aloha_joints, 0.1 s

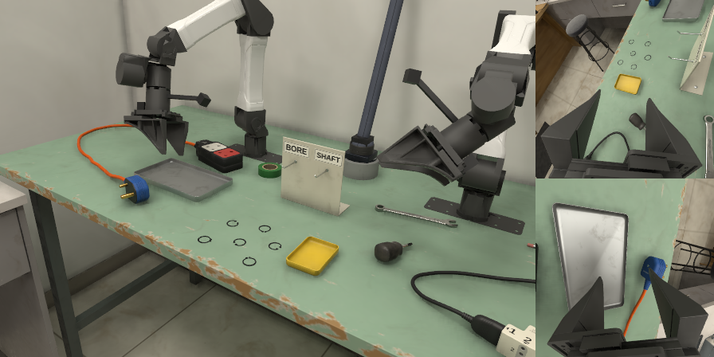R joints -22 -3 118 51 71 55, 357 -323 94, 33 21 -92, 90 23 38, 75. L joints -3 -28 135 36 51 104, 331 175 188, 51 -60 -62, -85 -24 -46, 75. Camera 1014 400 458, -75 -52 -41, -57 82 2
[-0.058, -0.497, 2.358, 0.631, 0.891, 1.823, 1.00, -0.378, -0.045, 2.059, 0.883, 1.246, 0.955, 1.00]

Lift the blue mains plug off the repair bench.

[-0.058, -0.497, 2.358, 0.631, 0.891, 1.823, 1.00, -0.312, -0.047, 2.048, 0.862, 1.334, 0.908, 1.00]
